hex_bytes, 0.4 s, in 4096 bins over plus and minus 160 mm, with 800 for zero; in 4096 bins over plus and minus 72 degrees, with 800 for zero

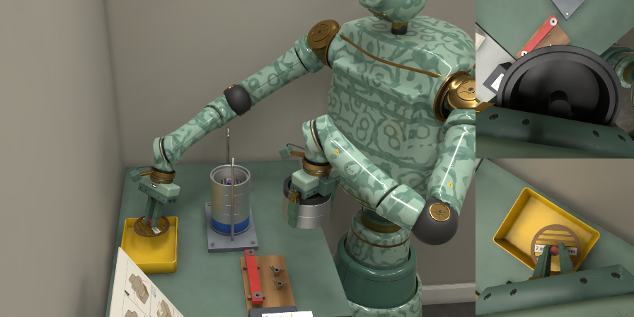R -233 969 1272, -25 93 -29, -76 0 65, 16. L 178 801 1088, -3 100 2, 78 1 62, 109. Base. Camera 1043, 0 52 86, 100 -1 0

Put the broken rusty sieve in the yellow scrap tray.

7A57A3938800800800FF2800800800800800800174800800800
